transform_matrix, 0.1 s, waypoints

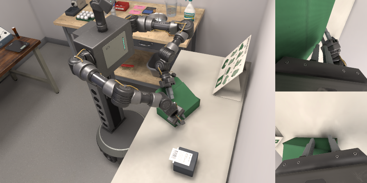R 646 -39 52, 16 40 -90, -12 -90 -42, 45. L 541 11 164, 58 -42 -70, 73 -10 67, 14. Base. Camera 1085 -848 1292, -48 50 -72, 79 61 -11
right matrix: 0.980 -0.124 0.157 0.646 -0.178 -0.899 0.399 -0.039 0.092 -0.419 -0.903 0.052; gripper: 0.045
left matrix: 0.356 0.734 0.578 0.541 0.900 -0.102 -0.424 0.011 -0.253 0.671 -0.697 0.164; gripper: 0.014
base: 0.000 0.000 0.000

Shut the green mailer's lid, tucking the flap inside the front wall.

right matrix: 0.981 -0.117 0.154 0.646 -0.170 -0.901 0.400 -0.039 0.092 -0.419 -0.903 0.051
left matrix: 0.365 0.708 0.604 0.541 0.898 -0.096 -0.430 0.012 -0.246 0.700 -0.671 0.162; gripper: 0.008
